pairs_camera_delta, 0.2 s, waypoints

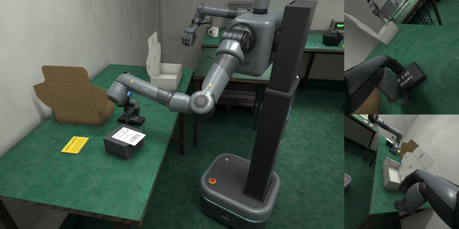R 123 -487 1658, -9 90 42, -67 26 -70, 31, tips 17 23 123, 26 70 125, 6 71 125, -15 71 121. L -199 19 1178, -10 81 58, -30 53 -79, 70, tips 17 -3 124, 27 -90 125, 6 -90 125, -13 -40 67. Base. Camera 662, -2 -84 -54

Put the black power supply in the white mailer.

R: position x=+1 y=+0 z=+0 grip=-1 thumb thumb_x=+0 thumb_y=+0 thumb_z=+0 index index_x=+0 index_y=+0 index_z=+0 middle middle_x=+0 middle_y=-1 middle_z=+0 ring ring_x=+0 ring_y=+0 ring_z=+0 | L: position x=+1 y=+0 z=+0 grip=-8 thumb thumb_x=+0 thumb_y=-5 thumb_z=+0 index index_x=+0 index_y=+3 index_z=+0 middle middle_x=+0 middle_y=+5 middle_z=+0 ring ring_x=+0 ring_y=+0 ring_z=+0 | base forward=+0 left=+0 turn_left=+0.0
